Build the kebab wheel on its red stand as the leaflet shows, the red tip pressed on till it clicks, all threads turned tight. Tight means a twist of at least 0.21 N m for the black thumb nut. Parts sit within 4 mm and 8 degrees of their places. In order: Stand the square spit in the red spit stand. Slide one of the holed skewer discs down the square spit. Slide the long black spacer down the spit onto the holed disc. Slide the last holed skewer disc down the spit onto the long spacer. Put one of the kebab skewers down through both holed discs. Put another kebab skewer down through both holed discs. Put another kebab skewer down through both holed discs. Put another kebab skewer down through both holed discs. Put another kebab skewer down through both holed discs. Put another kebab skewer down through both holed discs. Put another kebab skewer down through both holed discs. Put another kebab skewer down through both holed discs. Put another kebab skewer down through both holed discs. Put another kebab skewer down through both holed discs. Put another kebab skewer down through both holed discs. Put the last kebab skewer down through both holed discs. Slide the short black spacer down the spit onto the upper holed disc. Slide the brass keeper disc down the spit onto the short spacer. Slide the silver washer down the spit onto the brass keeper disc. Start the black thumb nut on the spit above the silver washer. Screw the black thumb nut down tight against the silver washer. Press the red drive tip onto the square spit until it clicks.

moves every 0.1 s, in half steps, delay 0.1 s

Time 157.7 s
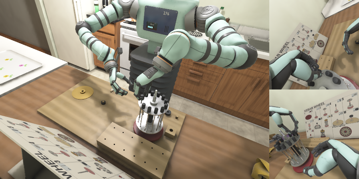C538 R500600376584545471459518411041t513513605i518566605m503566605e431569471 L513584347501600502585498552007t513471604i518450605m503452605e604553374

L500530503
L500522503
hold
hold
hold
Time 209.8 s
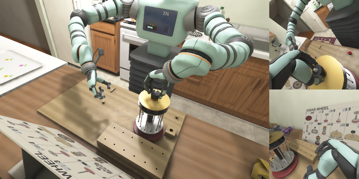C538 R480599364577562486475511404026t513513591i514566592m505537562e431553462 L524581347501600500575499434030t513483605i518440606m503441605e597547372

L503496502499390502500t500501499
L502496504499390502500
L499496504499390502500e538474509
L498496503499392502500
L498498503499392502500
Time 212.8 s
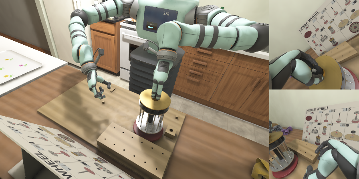C538 R480599364577562486474511404026t513513591i514566592m505537562e431553462 L525581348500600501529499596025t514480604i518444605m504442605e607536373

L500496503499610502500t499490498i500506499m500504499
L502496501500610503500
L500496500500612503500t499491498
L498496499500610503500
L500496500500610503500
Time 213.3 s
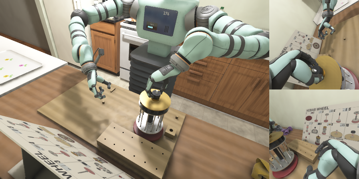C538 R480599364577562486474511404026t513513591i514566592m505537562e431553462 L525581348501600500597499522024t514479604i518444605m503443605e616543375

L499496502500612503500
L498496503500612500500
L496496505500586500500
L496496505500542500500
L499496504500512500500
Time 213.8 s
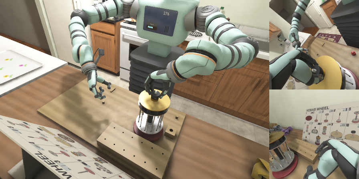C538 R480599364577562486474511404026t513513591i514566592m505537562e431553462 L525581347500600500574500433024t514479604i518444605m503443605e598546372

hold
hold
hold
hold
L499494504
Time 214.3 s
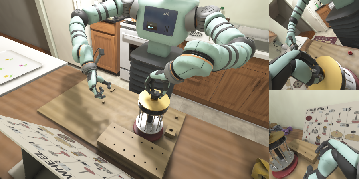C538 R480599364577562486474511404026t513513591i514566592m505537562e431553462 L525581347500600500571501429024t513479604i518444605m503443605e596546372

L499494504
hold
hold
L499494504500506500500t499495499i500503499m500502499
L499494504500512500500t500501500i500501500m500501500
L500496503500512500500i500499500m500499500
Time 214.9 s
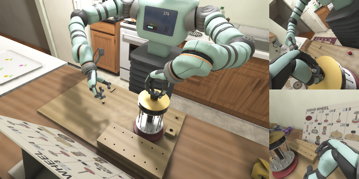C538 R480599364577562486474511404026t513513591i514566592m505537562e431553462 L525581347500600500568500427024t513480604i518444605m503442605e596546372

L500496503500502500500t500501500i500498500m500498500
L500496503500460500500t500502500i500497500m500497500
L502498504498414499500t499502500i500497500m500497500
L503498502500394500500t499503500i500496500m500496500
L503496502499392502500i500496500
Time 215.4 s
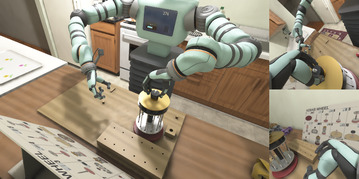C538 R480599364577562486475511404026t513513591i514566592m505537562e431553462 L524581347501600500591499458031t514483605i518440605m503439605e603547373

L502496504499392502500t500501500
L499496504500390503500i499499500
L498496503502392501500
L498498503502392501500
L499498502500390500500t499500500
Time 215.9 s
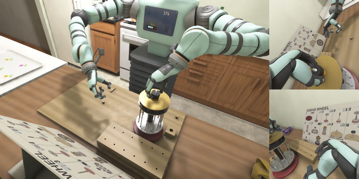C538 R480599364577562486474511404026t513513591i514566592m505537562e431553462 L525581348501600501583499556035t513485605i518437605m503437605e617539375

L499496502500390500500
L499494502500390500500
L500496503498388499500
L500496503500388497500
L499496502500398497500
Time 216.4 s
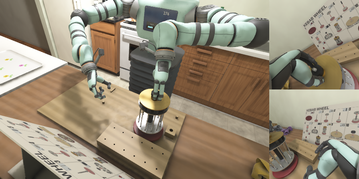C538 R480599364577562486474511404026t513513591i514566592m505537562e431553462 L525581348499600501494499600035t512485605i518437605m503437605e601531372

L500494503500436497500
hold
L503496502
hold
L503498502500498500500t500497500i500503500m500503500
